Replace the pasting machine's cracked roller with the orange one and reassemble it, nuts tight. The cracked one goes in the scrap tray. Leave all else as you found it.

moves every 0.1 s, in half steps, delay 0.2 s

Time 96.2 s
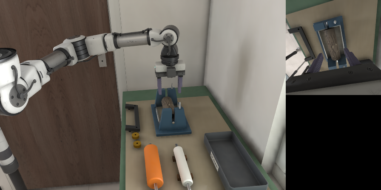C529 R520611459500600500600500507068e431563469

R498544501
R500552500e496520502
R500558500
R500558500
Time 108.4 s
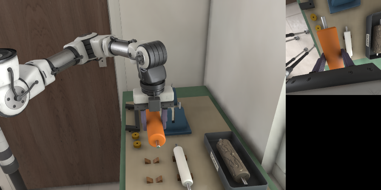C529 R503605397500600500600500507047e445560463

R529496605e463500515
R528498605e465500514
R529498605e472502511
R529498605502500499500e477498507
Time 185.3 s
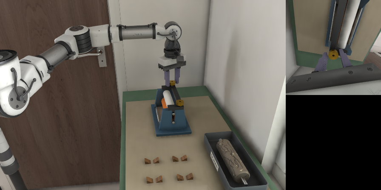C529 R524613480500600500417500444038e435553467

R500500500500466500500
hold
hold
hold
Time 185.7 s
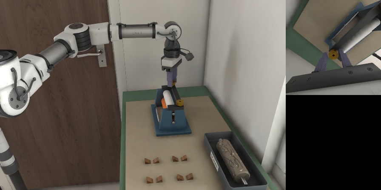C529 R524612480500600500453500412038e435552466

hold
hold
hold
R500500500500514500500
R500500500500534500500
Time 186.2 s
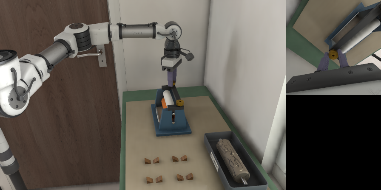C529 R524613480500600500454500411028e435552466

R500500500500566500500
R500500500500594500500e501508502
R500500500501606502500
R500500500503608501500e498504501
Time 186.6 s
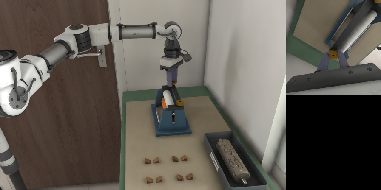C529 R524613480500600500432500427028e435553467

R500500500503610501500
R500500500503610501500e503506501
R501500502503610501500
R501500502503610501500e500504500
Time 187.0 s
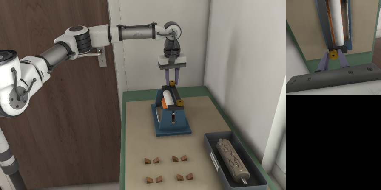C529 R524613480500600499400500498028e435555467

R500500500503608501500
R500500500503608501500e498506501
R500500500503610501500
R500500500503610501500e500504500
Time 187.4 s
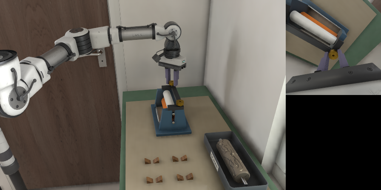C529 R524613480500600499430501572028e435556467

R500500500503610501500
R500500500504610500500e504500500
R500500500504610500500
R500500500504610500500e500500500
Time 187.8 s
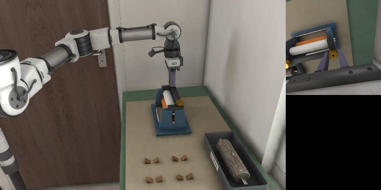C529 R524613480500600498505502600028e435558468

R500500500504608500500
R500500500504608500500e498502501
R500500500502610499500
R500500500502610499500e496502502
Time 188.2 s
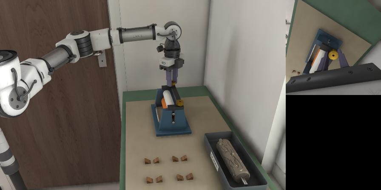C529 R524613480500600499576501565028e435559467

R500500500502610499500
R500500500502610499500e496502502
R500500500502608499500
R500500500503604501500e500500500
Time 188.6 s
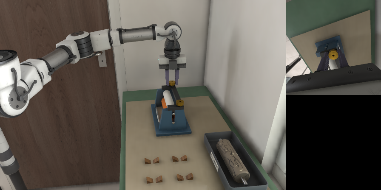C529 R524613480500600499599500489028e435560468

R500500500503586501500
R500500500502562499510
R500500500502534499500
R500500500502508499500
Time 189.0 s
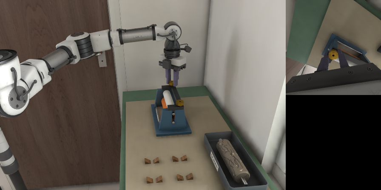C529 R524613480500600499566500425028e435560468

R500500500500486500500
R500500500500468500500e502492499
R500500500500436500500
R500500500500406500500
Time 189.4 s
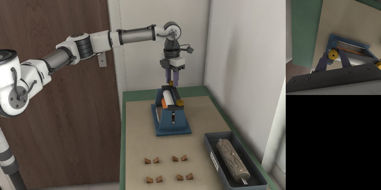C529 R524613480500600499558499418038e435561468

R500500500499392498500e500494500
R500500500499392498500
R500500500497392499500e500496500
R500500500497390499500
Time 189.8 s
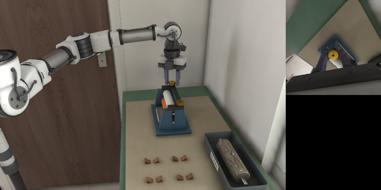C529 R524613480500600500594500467038e435560468

R500500500498390501500e499494498
R500502500500392500500
R500500500499392498500e500494500
R500500500497390499500
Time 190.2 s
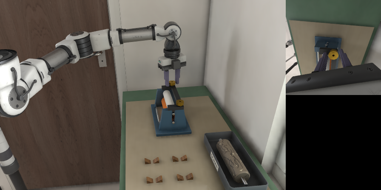C529 R524613480500600500589500546038e435559468

R500498500497390499500e502492499
R500500500500390500500
R500500500500392500500e499490498
R500500500497392499500
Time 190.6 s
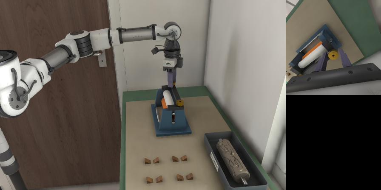C529 R524613480500600499527501596038e435558467

R500500500497390499500
R500502500499390498500e500494500
R500500500499392498500
R500498500499392498500e497488499
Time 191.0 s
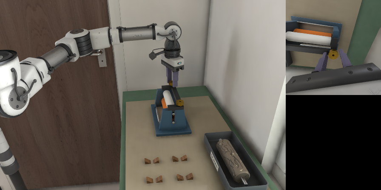C529 R524613480500600500449500586038e435557467

R500500500497390499500
R500500500497390499500
R500500500497392499500e499490498
R500500500500392500500
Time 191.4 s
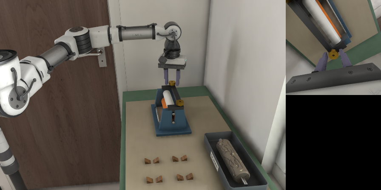C529 R524613480500600500402500521038e435555467

R500500500500390500500
R500500500497394499500e499490498
R498500501497414499500
R498498501499438498480
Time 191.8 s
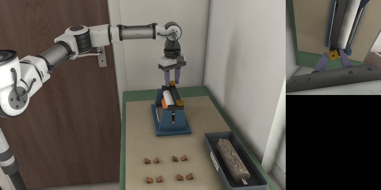C529 R524613480500600500417500444038e435554467

R500500500500466500500
hold
hold
hold
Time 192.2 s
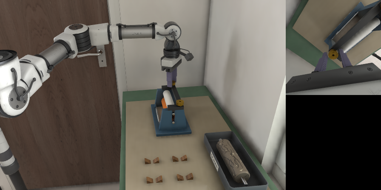C529 R524613480500600500453500412038e435552467

hold
hold
R500500500500514500500
R500500500502534499500
R500500500502566499500e499506503
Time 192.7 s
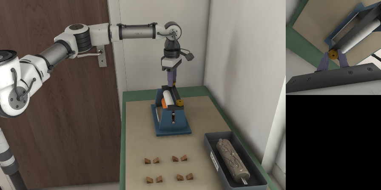C529 R524613480500600500454499411028e435552467

R500500500502594499500
R500500500503606501500e498504501
R500500500503608501500
R500500500503610501500e498506501
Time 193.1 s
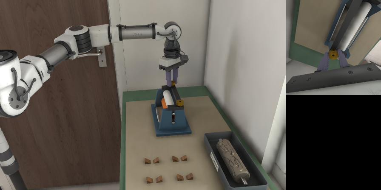C529 R524613480500600499419500441028e435554467

R500500500503610501500
R500500500503608501500e498504501
R500500500503608501500
R500500500503610501500e500502500
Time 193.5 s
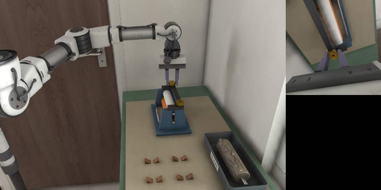C529 R524613480500600500402500519028e435556467

R500500500503610501500
R500500500503610501500e504504500
R500502500503610501500
R500502500503610501500e500504500
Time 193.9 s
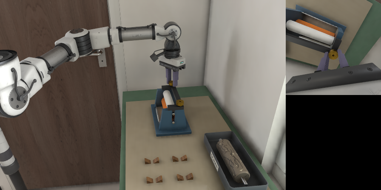C529 R524613480500600499446501584028e435557467

R500502500504610500500
R500502500504608500500e504500500
R500500500504608500500
R500500500504610500500e500498500
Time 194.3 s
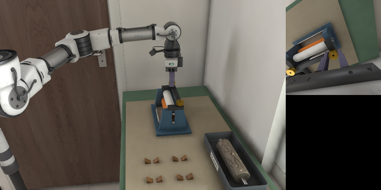C529 R524613480500600499525501597028e435558468

R500500500504610500500
R500500500504610500500
R500502500503610501500e498506501
R500502500502610499500
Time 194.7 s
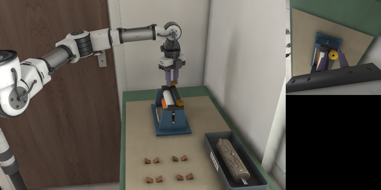C529 R524613480500600499588501548028e435559467

R500502500502610499500e496502502
R500502500503608501500
R500502500503604501500e500500500
R500502500503586501500
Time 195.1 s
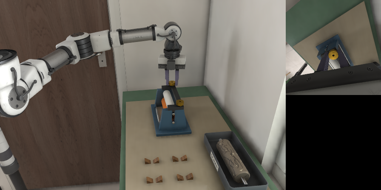C529 R524613480500600499595500469028e435560468

R500500500501562502510
R500500500501534502500
R500500500502508499500
R500500500502486499500
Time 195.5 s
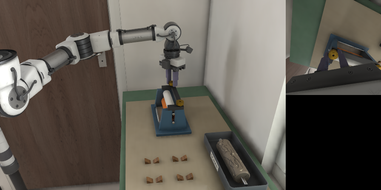C529 R524613480500600499558499419028e435561468

R500500500500466500500e502492499
R500500500498436501500
R500500500500408500500
R500500500500394500500e502498499
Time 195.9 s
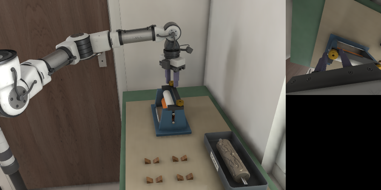C529 R524613480500600500564500423038e435560468

R500500500499390498500e500492500
R501500502499390498500
R500500500497390499500e502494499
R500500500497392499500
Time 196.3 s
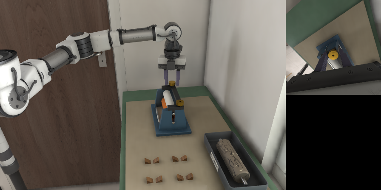C529 R524613480500600500599500487038e435560468

R500500500499392498500e500494500
R500502500499390498500
R500500500497390499500e502492499
R500500500497392499500
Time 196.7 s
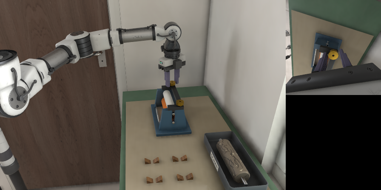C529 R524613480500600500578500563038e435559468

R500498500500392500500
R500500500498390501500e499496498
R500500500497390499500
R500500500499392498500e500494500
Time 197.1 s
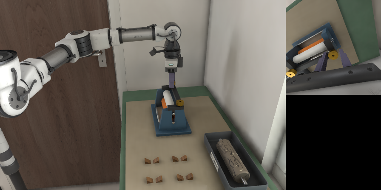C529 R524613480500600500508500600038e435558468

R500500500499392498500
R500500500497390499500e497490499
R500502500497390499500
R500500500500390500500
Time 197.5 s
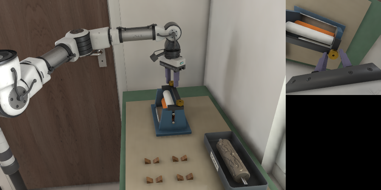C529 R524613480500600500433500574038e435557467

R500500500500392500500e501490497
R500500500497392499500
R498498501497390499500e497490499
R500500500499390498500
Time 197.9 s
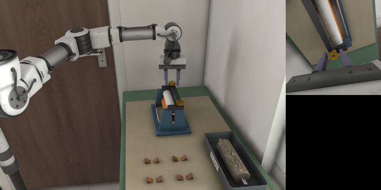C529 R524613480500600500400500501038e435555467

R500500500499396498500
R500500500499414498500e497492499
R500500500500438500480
R500500500500466500500
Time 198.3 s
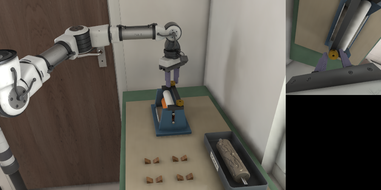C529 R524613480500600500430500429038e435554467

hold
hold
hold
hold
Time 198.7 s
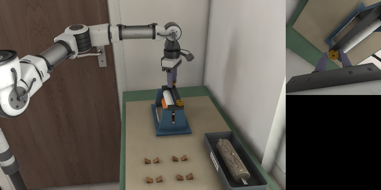C529 R524613480500600500454500411033e435553467

hold
hold
R500500500500514500500
R500500500500534500500
R500500500500566500500e498502501
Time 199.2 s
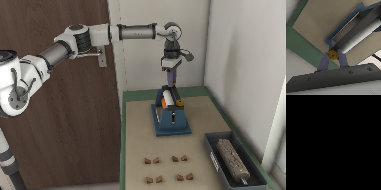C529 R524613480500600500453500412028e435553467

R500500500501594502500
R500500500503606501500e503506501
R500500500503608501500
R500500500503608501500e503506501
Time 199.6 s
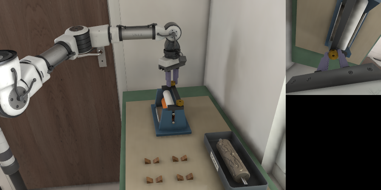C529 R524613480500600500414500450028e435554467

R500500500503610501500
R500500500503610501500e498504501
R500500500503610501500
R500500500503610501500e500502500
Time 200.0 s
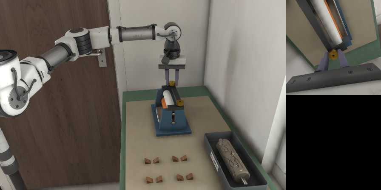C529 R524613480500600500404500528028e435556467

R500500500503610501500
R500500500503608501500e500502500
R500500500503608501500
R500500500503610503500
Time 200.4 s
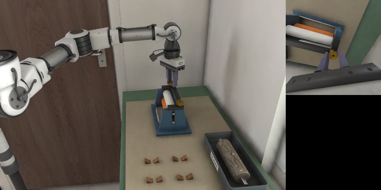C529 R524613480501600499455501589028e435557468

R500500500505610502500e502502499
R500500500504610500500
R500500500504610500500e498502501
R500500500504610500500
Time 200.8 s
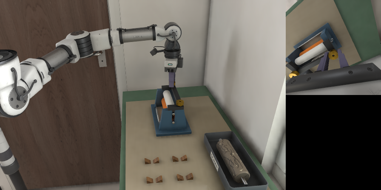C529 R524613480500600499534501594028e435559467

R500500500502610499500e498498501
R500500500502608499500
R500500500502608499500
R500500500502610499500e496502502
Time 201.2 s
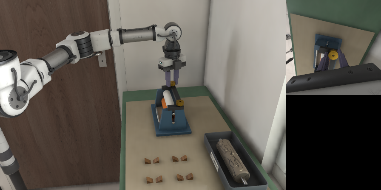C529 R524613480500600499592501539028e435559468

R500500500502610499500
R500500500503610501500e496500500
R500500500503606501500
R500500500502586499500
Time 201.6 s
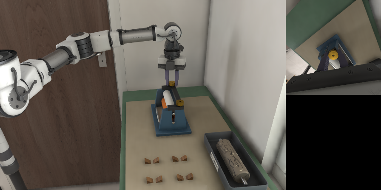C529 R524613480500600499592500460028e435560468

R500500500502562499510e503498501
R500500500502532499500
R500500500502508499500
R500500500500486500500
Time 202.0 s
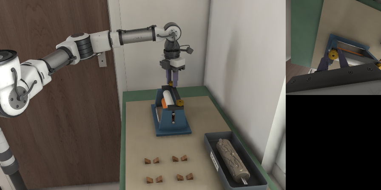C529 R524613480500600499555499417028e435561468

R500500500500466500500
R500500500500436500500
R500500500500408500500e502494499
R500500500500394500500
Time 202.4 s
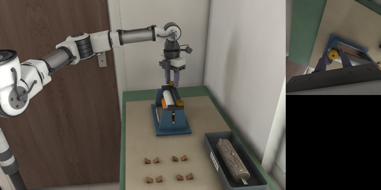C529 R524613480500600499568499427038e435561468

R500500500499390498500e500492500
R500500500499390498500
R501498502497390499500
R500500500497392499500e502494499
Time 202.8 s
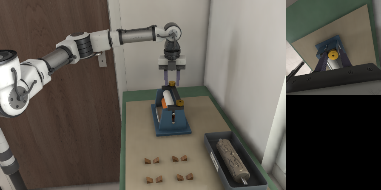C529 R524614480500600500600500497038e435560468

R500502500499392498500
R500500500500390500500
R500500500497390499500e500498500
R500500500497392499500
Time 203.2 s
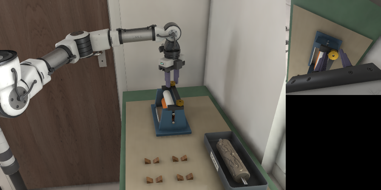C529 R524613480500600500571500571038e435559468

R500500500499392498500e500492500
R502500499500390500500
R500500500497390499500e502492499
R500500500497392499500
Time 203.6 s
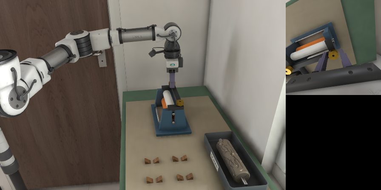C529 R524614480500600500497500600038e435558468

R498500501499392498500e500490500
R500500500499390498500
R500500500497390499500
R500500500497390499500e504492498
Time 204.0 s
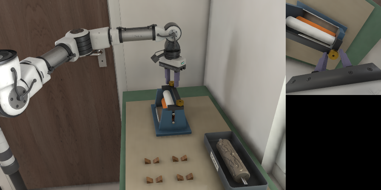C529 R524614480500600500425500566038e435557467

R500500500497392499500
R500498500499392498500
R498500501500390500500e499490498
R500500500498390501500
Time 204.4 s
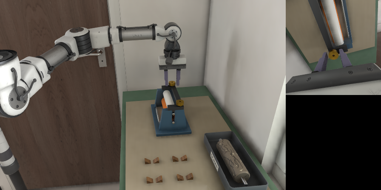C529 R524613480500600500400500491038e435556467

R500500500497394499500e499490498
R500502500499414498500
R500500500499440498480
R500498500500468500500
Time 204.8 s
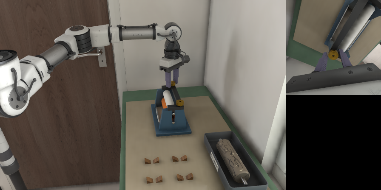C529 R524614480500600500436500423038e435554467

R500500500500488500500
hold
R500500500
hold
